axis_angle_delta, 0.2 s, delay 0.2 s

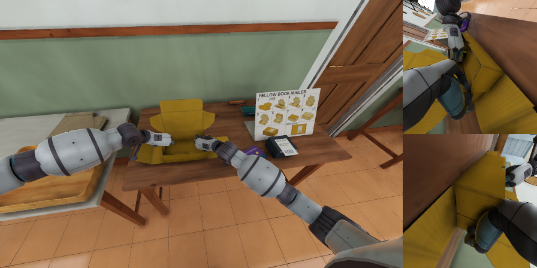R 745 -109 828, 92 -15 -36, 14 99 -6, 0, tips 25 44 132, 28 63 134, 8 59 84. L 714 127 837, 53 5 -85, -3 100 4, 0, tips 24 -43 132, 27 -70 135, 9 -56 79. Base. Head -9 47. Camera 185 -11 1459, 67 -10 -73, -15 -99 0

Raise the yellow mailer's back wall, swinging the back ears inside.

right position: 0.1 -0.1 -0.6; rotation: 0.09 -1.00 -0.03 2.7; thumb: 0.2 1.9 -1.0; index: 0.3 -1.6 -1.1; middle: 0.0 -0.1 -0.2
left position: -1.6 5.5 5.6; rotation: -0.33 0.93 0.18 19.9; gripper: 2.5; thumb: 0.0 1.9 0.3; index: -0.2 -1.9 0.0; middle: 0.0 0.2 1.4
base: 0.0 0.0 0.0
